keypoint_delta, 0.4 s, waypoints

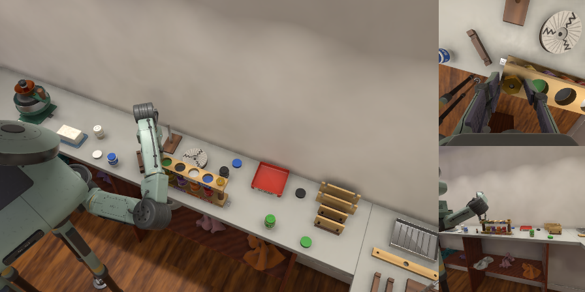R -277 1243 906, 0 100 0, 99 0 -14, 44. Base. Camera 1405, -1 80 60, 100 1 0

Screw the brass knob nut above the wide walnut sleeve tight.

R500500500519500445481500555 B500500500
